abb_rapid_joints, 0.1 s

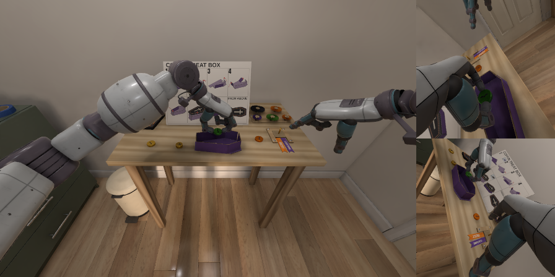R joints 79 85 -35 128 82 -54 -6, 631 -348 136, 27 -9 -96, 69 71 13, 85, tips 21 -14 152, 22 130 153, 8 54 93. L joints 103 29 -59 98 85 -76 -26, 738 -42 75, 7 1 -100, -6 100 1, 15, tips 24 -33 133, 26 -82 135, 9 -55 85. Torso joints 305. Base. Head 0 40. Camera 256 -1 444, 77 0 -64, 0 -100 0
T_ROB_R: MoveAbsJ [78.8,85.5,-35.0,128.5,82.1,-53.7,-5.8], vmax, fine, tool0;
T_ROB_R: g_MoveTo 85.1;
T_ROB_R: Set_thumb [21.1,-13.5,151.8];
T_ROB_R: Set_index [21.7,129.6,152.8];
T_ROB_R: Set_middle [8.4,54.3,92.8];
T_ROB_L: MoveAbsJ [103.3,29.4,-59.4,98.5,85.2,-76.3,-26.3], vmax, fine, tool0;
T_ROB_L: g_MoveTo 15.5;
T_ROB_L: Set_thumb [24.1,-32.5,133.5];
T_ROB_L: Set_index [25.7,-82.2,135.2];
T_ROB_L: Set_middle [8.7,-54.7,85.1];
Set_torso [304.9];
Set_base [0.0,0.0,0.0];
Set_head [-0.3,40.1];

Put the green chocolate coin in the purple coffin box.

T_ROB_R: MoveAbsJ [78.7,85.5,-35.0,128.5,82.2,-53.6,-5.8], vmax, fine, tool0;
T_ROB_R: g_MoveTo 85.2;
T_ROB_R: Set_thumb [21.3,-13.4,152.0];
T_ROB_R: Set_index [21.6,129.1,152.6];
T_ROB_R: Set_middle [8.4,54.3,92.7];
T_ROB_L: MoveAbsJ [103.0,29.2,-59.4,98.5,85.0,-75.9,-26.2], vmax, fine, tool0;
T_ROB_L: g_MoveTo 13.3;
T_ROB_L: Set_thumb [24.0,-33.5,132.3];
T_ROB_L: Set_index [25.7,-80.2,134.3];
T_ROB_L: Set_middle [8.7,-54.7,85.2];
Set_base [0.0,0.2,0.0];
Set_head [-0.4,40.0];
